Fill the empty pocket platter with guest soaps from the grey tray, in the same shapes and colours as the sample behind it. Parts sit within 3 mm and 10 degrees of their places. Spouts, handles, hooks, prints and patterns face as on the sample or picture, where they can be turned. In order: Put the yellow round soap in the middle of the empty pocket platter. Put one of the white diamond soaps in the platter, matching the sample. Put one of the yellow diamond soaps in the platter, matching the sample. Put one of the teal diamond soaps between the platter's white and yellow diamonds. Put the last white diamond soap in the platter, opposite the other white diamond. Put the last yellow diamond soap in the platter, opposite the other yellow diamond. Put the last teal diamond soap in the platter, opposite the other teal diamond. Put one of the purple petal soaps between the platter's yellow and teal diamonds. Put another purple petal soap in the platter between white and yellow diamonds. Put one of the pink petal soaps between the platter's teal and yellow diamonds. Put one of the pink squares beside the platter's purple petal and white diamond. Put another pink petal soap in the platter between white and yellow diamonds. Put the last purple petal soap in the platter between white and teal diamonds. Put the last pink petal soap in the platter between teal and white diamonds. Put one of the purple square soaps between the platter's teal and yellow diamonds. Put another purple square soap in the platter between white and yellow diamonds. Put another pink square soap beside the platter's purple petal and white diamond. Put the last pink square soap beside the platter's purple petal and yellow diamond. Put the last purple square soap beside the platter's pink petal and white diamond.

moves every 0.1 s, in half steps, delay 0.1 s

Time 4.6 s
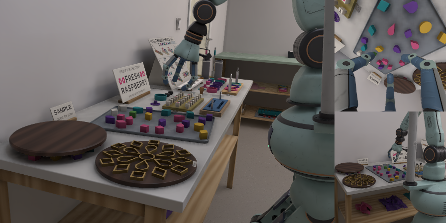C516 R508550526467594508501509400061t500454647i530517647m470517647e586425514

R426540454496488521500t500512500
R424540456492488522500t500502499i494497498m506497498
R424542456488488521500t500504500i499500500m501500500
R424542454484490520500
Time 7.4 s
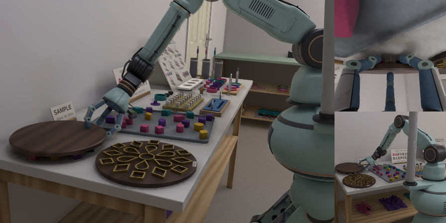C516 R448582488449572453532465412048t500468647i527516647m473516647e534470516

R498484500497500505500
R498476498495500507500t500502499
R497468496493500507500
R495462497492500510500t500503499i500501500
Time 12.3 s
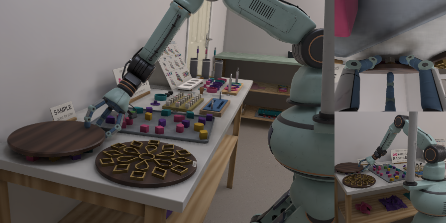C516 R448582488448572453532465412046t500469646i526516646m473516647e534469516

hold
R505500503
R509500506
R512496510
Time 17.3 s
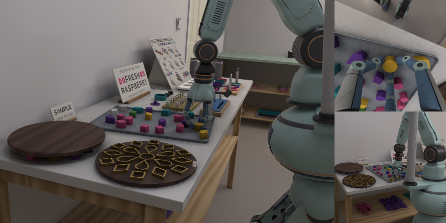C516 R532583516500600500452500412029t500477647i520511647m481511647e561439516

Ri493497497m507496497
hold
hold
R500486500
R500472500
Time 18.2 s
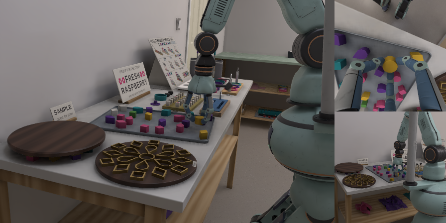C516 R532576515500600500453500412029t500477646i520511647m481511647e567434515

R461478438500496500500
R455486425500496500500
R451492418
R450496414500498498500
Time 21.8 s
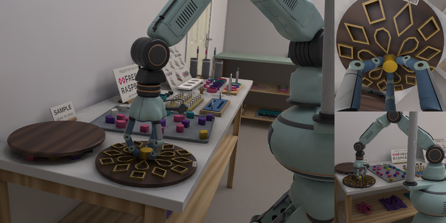C516 R491580446500600500462500408032t500475646i521512647m479512647e546458478

Rm498501500
hold
hold
R500488500
R500476500
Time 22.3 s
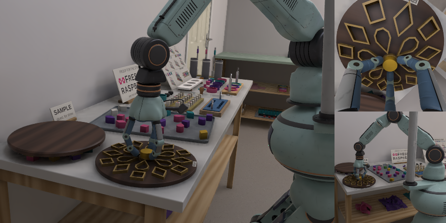C516 R491580446500600500462500408037t500474646i523513647m477513647e546458478

R500466502
R498464509
R491466528
R486472552i499500500m501499500
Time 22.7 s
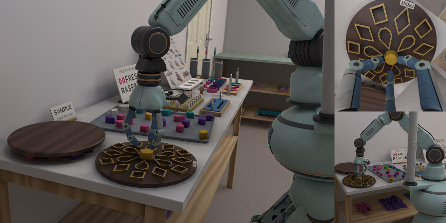C516 R491573446499600500462500408037t500474646i523513647m477513647e548454480

R480478575t500503499i495497498m506497498
R477486590t500499501i499500500m501500500
R473492599t500502500i496498499m504498499
R472496604t500499501i501501501m499501501
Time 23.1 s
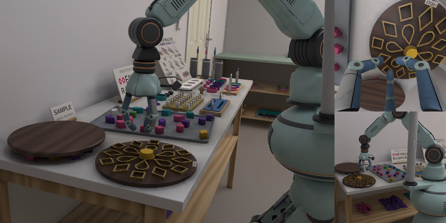C516 R486568464500600500462500408033t500474646i520512646m480512646e549451488

R472498605t500501500
R472500605i502501501
R472500605
R474500603m499500500
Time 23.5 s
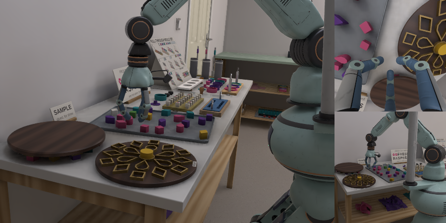C516 R481568484500600500462500408033t500475647i521512647m479512647e547451499

R472500605
R472500605
R472500605
R472500605
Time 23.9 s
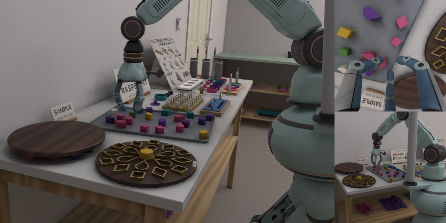C516 R474568510500600500462500408033t500475647i521512647m478512647e544454510

R470500606
R472502605
R472504604
R472504604500502500500
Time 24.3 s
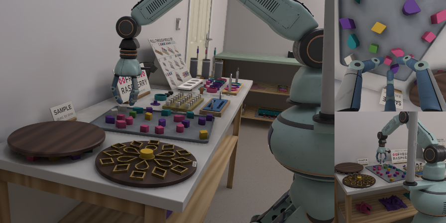C516 R468568533500600500462500408033t500475647i521512647m478512647e541459520

R474508603
R475514599
R478520584
R481526569
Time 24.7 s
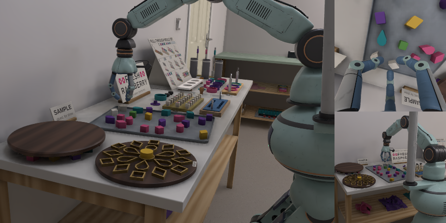C516 R462570554500600499461500408033t500475647i521512647m478512647e537470531

R487530547
R491530528
R496518513
hold
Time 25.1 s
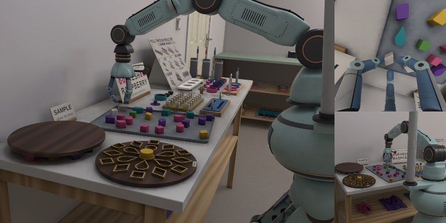C516 R459576564501600499461500408033t500475647i521512647m478512647e535480536

hold
hold
hold
R498510500
R498520500
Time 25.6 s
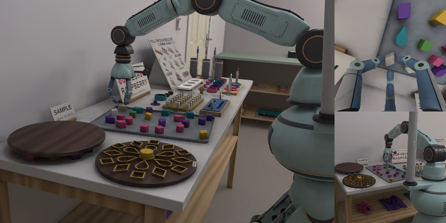C516 R459576564500600500461500408033t500475647i521512647m478512647e534480537

R498526500
R500524500
R500518500
R500510500
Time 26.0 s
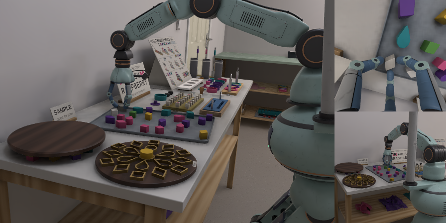C516 R459581564500600500461500408033t500475647i521512647m478512647e533483537

hold
R500502500
Rt500505500i495497500m505498500
hold
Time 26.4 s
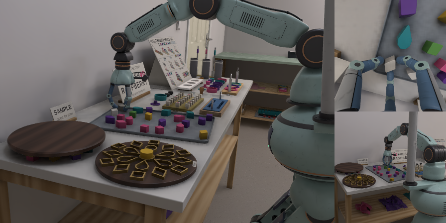C516 R459582564500600500461500408033t500475647i521512647m478512647e533484537

Rt500505500i495497500m505497500
Rm505497500
Rt500502499i496498498m503498498
Rt500506497i492495496m507496496
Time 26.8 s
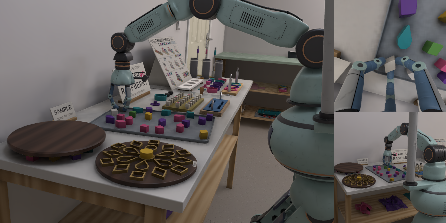C516 R459582564500600500461500408025t500479647i518510648m483510648e533484537

hold
hold
R500486500
R500472498
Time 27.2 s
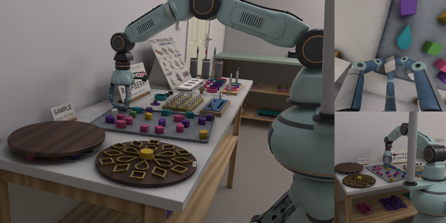C516 R459582564500600500461500408023t500480646i517510647m483510646e533484537

R501462496500502500500
R502460491500506500500
R507464472500512500500
R512468449500516500500
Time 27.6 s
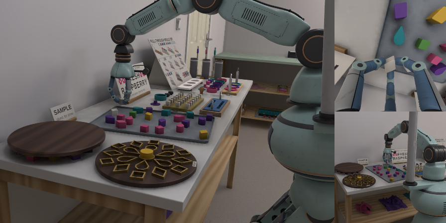C516 R459574562500600500458500409023t500480646i517510647m483510646e535479536

R517476423500520500500
R522484406500522498500
R524490397500520498500
R526494395500520500500
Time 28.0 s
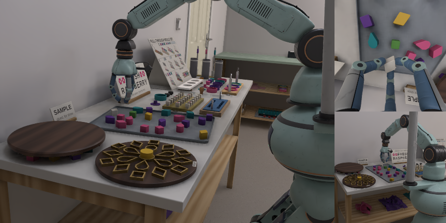C516 R463570548500600500447500415023t500480646i517510647m483510646e538468528

R528496393500522500500
R526498393500520500500
R526500393500520498500m505495497
R526500393498520498500
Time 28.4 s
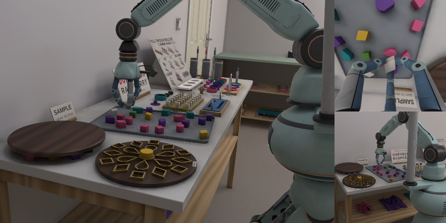C516 R469569522500600501433500426023t500480646i517510647m483510646e541459517

R526500393498520500500
R528500393500520500500
R526500393500520498500
R526502393500522498500
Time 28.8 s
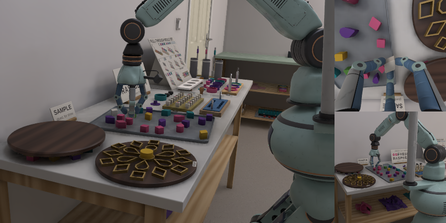C516 R474569501500600501424500436023t500479646i516510647m483510646e544454507

R524504397498522500500
R524506404498520500500i494495497m506496498
R520510415500520500500
R517514431500520500500
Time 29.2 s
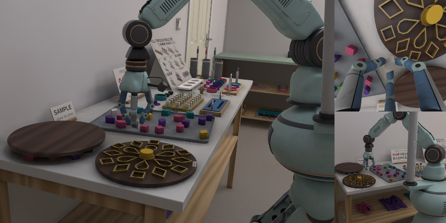C516 R481570476500600500413500450023t500479646i516510647m483510646e545453496

R513516451498518498500
R507514472498514498500
R504508487500508500500
hold
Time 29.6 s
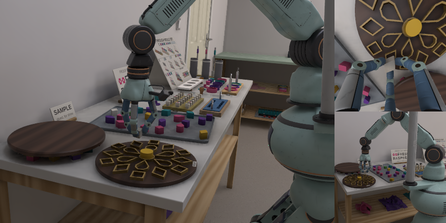C516 R483574467500600500408500461023t500479646i516510647m483510647e545455490

R500500500
hold
R500502500
R498508500
R498516500i495494497
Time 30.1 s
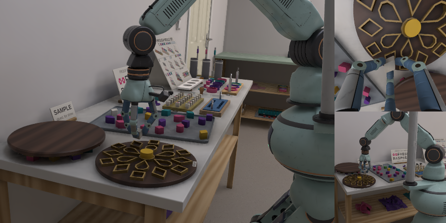C516 R483574467500600500408500461023t500479646i516510647m483510647e545455490

R498522500
R498522500
R498516500
R498512500
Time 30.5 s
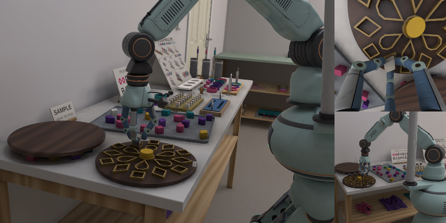C516 R482578467500600500408500461023t500479646i517509647m483510647e543458490

R500508500
Rt500504499i495497498m504497498
R500502500t500501499i498499499m501499499
Rt500499500i501501500m499501500
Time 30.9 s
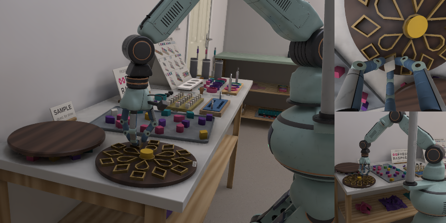C516 R482580467500600500408500461023t500479647i517509647m483510647e542459489

Rt500497500i503501500m497502500
Ri503501500
hold
Rt500501500i502502500m498501500
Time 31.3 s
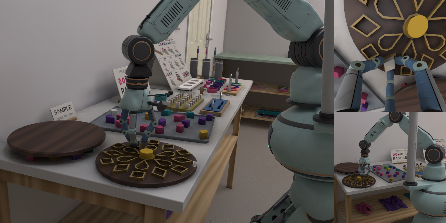C516 R482580467500600500408500461030t500476647i520510647m480511647e542459489

Rt500501500
hold
Rt500499500
hold
R500498500
R500488500
R500476500
R501468504500502500500
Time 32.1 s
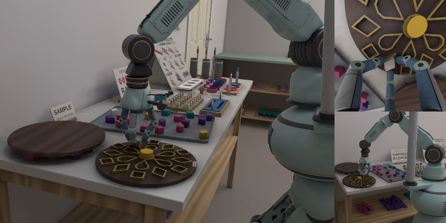C516 R482579467500600500408500461032t500476647i521512647m479512647e542458489

R500464510
R502466528
R504472550500502500500t500499500i501501500m499500500
R505478575
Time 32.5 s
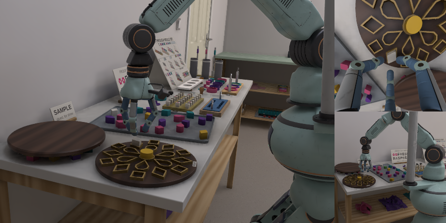C516 R483572470500600500407500462032t500476647i521512647m479512647e545454492

R506484593500502500500
R508492602
R507496607500502500500
R507498607
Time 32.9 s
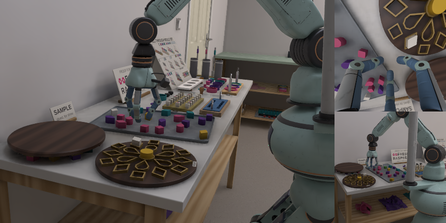C516 R483568486500600500407500463034t500475647i522513647m478512647e548449501

R507500605500502500500
R507502605
R507504607502502500500
R507508605502504500500
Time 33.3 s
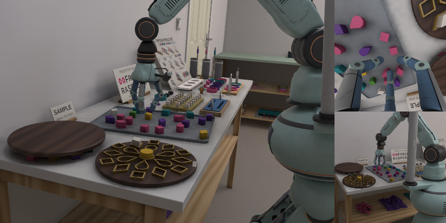C516 R485568512500600499407499465034t500475647i522513647m478512647e550448512

R507512598
R507518584
R503522567502502500500
R503526548
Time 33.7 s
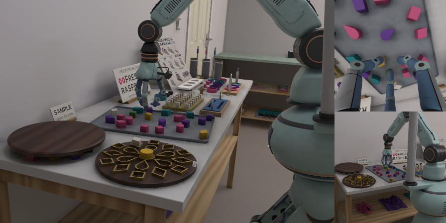C516 R486571533500600500406500466034t500475647i522513647m478512647e550450522

R502528530500502500500
R501518514
hold
hold
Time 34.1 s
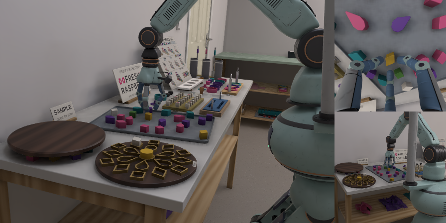C516 R487576540500600499405500467034t500475647i522513647m478512647e548453526

hold
R500512498
R498526498
R498530500
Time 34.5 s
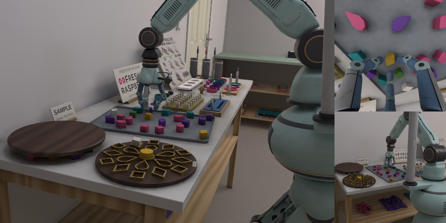C516 R487577540500600500405500467034t500475647i522513647m478512647e547454526

R500526500
R502518500
R500510500
R500504500
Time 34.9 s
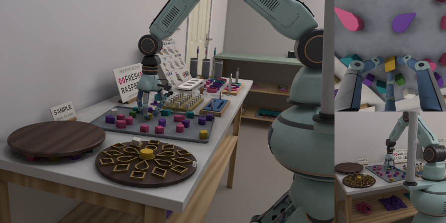C516 R487582540500600500405500467034t500475647i522513647m478512647e545457526

R500502500
hold
Rt500505500i495497500m505498500
hold
Rt500505500i495497500m505497500
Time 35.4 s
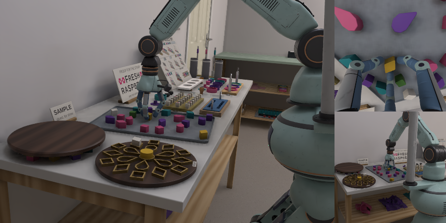C516 R487583540500600500405500467032t500476647i521512647m479512647e544457527

Rt500505500i495497500m505497500
Rt500502499i497498499m503498499
Rt500505497i493496496m506496496
Rt500506497i492496496m507495496
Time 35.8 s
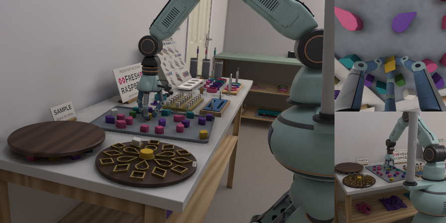C516 R487583540500600500405500467025t500479647i518510647m483510647e544457527

Ri493496496
Ri494496497m506496497
hold
hold
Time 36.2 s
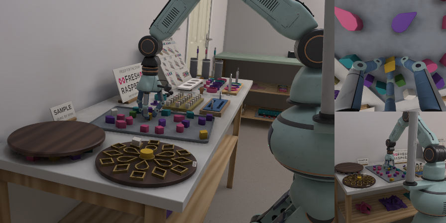C516 R487583540500600500405500467023t500480647i517510646m483510646e544457527

R500486500
R500472500500502500500
R499462496500504500500
R500460490500506500500
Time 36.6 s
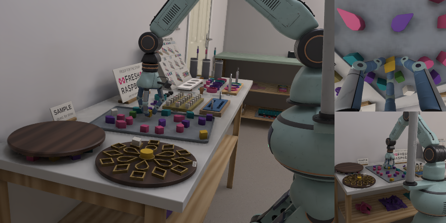C516 R487579540500600500405500468023t500480647i517510646m483510646e546455526

R496462470500514500500
R495468446500520498500
R493476422502522498500
R491484406500524500500
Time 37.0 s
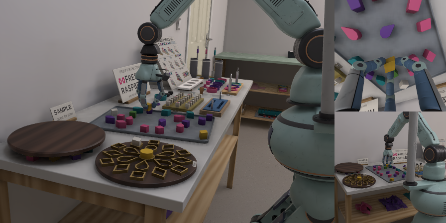C516 R486572534500600500403500477023t500480647i517510646m483510646e549451522

R491492396500524500500
R490496390500524500500
R490498390500524500500
R490498388498524500500
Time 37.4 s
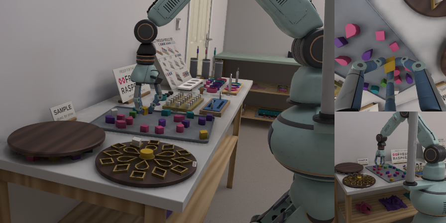C516 R484570509500600501400500497023t500480647i517510646m483510646e549449512

R490500390498524500500
R491502392500524500500
R490502390500522500500i495495497
R492500389498522500500
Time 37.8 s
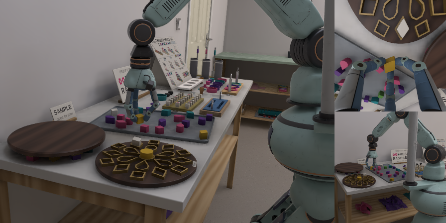C516 R482570485500600501401500515023t500480647i517510646m483510646e547451500

R490500388498524500500
R490500388498524500500
R490502388500524500500
R491502392500524500500
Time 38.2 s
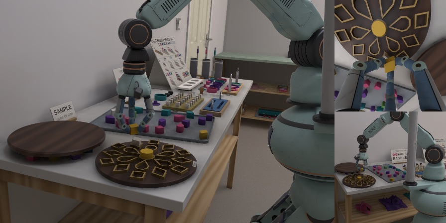C516 R480569460500600500405500532023t500479647i517509646m483510646e545455488

R491506394498524500500
R490508400498522500500
R493510412500524500500
R494512428500524500500
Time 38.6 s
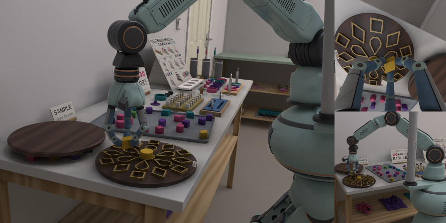C516 R479571437501600501413500549023t500479647i517509646m483510646e543463476

R497514452498520502500
R498516470498516502500
R497510486
hold
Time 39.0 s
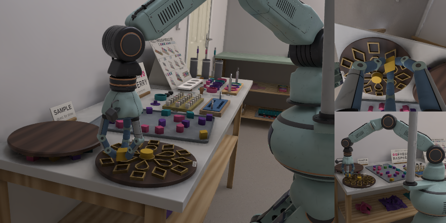C516 R478573428500600500420500560023t500479647i517509646m483510646e542469469

hold
hold
R500508500500502500500m505495498
R500516500
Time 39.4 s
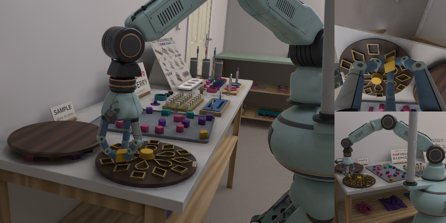C516 R478574428500600500420500561023t500479647i517509646m483510646e542470469

R498520500
R500520500
R500516500
R500512500
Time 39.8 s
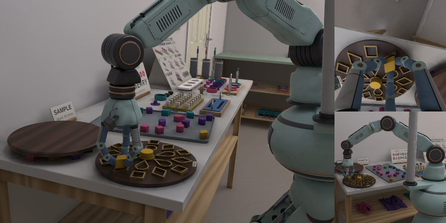C516 R478578428500600500421500561023t500479647i517509646m483510647e541472469

R500508500
Rt500505498i496497498m504496498
R500502500t500502499i499499499m501499499
Rt500499500i501501500m499501500
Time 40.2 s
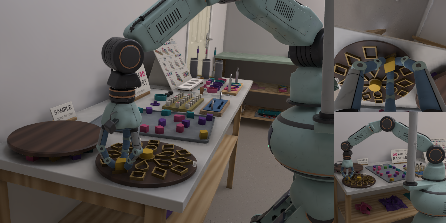C516 R478580428500600500421500561024t500479647i517509646m483510647e540473468

Rt500497500i503501500m497502500
Rt500497500i503501500
Ri502501500
Rm498501500
hold
